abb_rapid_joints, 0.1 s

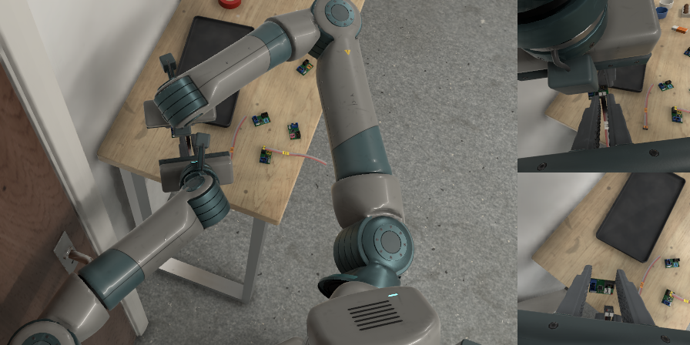R joints 108 64 -94 127 82 -108 -61, 515 -423 153, 20 -35 -91, -87 -49 0, 39. L joints 97 -12 -88 104 -131 64 -111, 473 -374 172, 41 -67 -62, -86 -51 -1, 11. Torso joints 624. Camera 193 192 1313, 10 -44 -89, -94 -34 7
T_ROB_R: MoveAbsJ [108.1,64.2,-94.1,126.5,82.3,-107.6,-61.1], vmax, fine, tool0;
T_ROB_R: g_MoveTo 38.8;
T_ROB_L: MoveAbsJ [96.6,-11.9,-88.4,103.9,-131.4,64.0,-111.5], vmax, fine, tool0;
T_ROB_L: g_MoveTo 11.0;
Set_torso [623.8];

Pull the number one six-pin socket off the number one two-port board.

T_ROB_R: MoveAbsJ [108.2,67.3,-93.1,124.4,81.9,-107.5,-54.5], vmax, fine, tool0;
T_ROB_R: g_MoveTo 28.8;
T_ROB_L: MoveAbsJ [96.4,-10.1,-88.3,107.0,-130.6,64.5,-110.8], vmax, fine, tool0;
T_ROB_L: g_MoveTo 0.0;
